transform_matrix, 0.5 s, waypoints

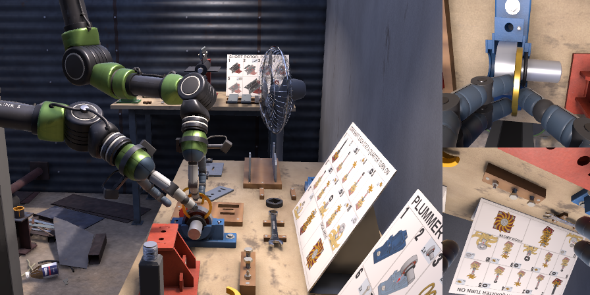R 449 -201 990, 67 22 -71, -49 85 -21, 102, tips 0 -60 145, 12 59 147, -12 59 147. L 462 -19 939, 1 6 -100, -2 -100 -6, 1, tips 0 9 145, 12 -10 146, -12 -9 147. Base. Camera 594 -1108 1350, -6 96 -27, 100 7 0
right matrix: -0.555 -0.492 0.671 0.449 -0.488 0.845 0.216 -0.201 -0.673 -0.208 -0.709 0.990; gripper: 0.102; thumb: 0.000 -0.060 0.145; index: 0.012 0.059 0.147; middle: -0.012 0.059 0.147
left matrix: 1.000 -0.024 0.014 0.462 -0.025 -0.998 0.055 -0.019 0.013 -0.055 -0.998 0.939; gripper: 0.001; thumb: 0.000 0.009 0.145; index: 0.012 -0.010 0.146; middle: -0.012 -0.009 0.147
base: 0.000 0.000 0.000

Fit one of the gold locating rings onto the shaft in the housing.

right matrix: -0.555 -0.492 0.671 0.449 -0.489 0.845 0.216 -0.201 -0.673 -0.208 -0.709 0.990; thumb: 0.000 -0.060 0.146
left matrix: 1.000 -0.025 0.011 0.462 -0.025 -0.999 0.042 -0.019 0.010 -0.042 -0.999 0.908; gripper: 0.000; thumb: 0.000 0.001 0.142; index: 0.012 -0.004 0.144; middle: -0.012 -0.003 0.144
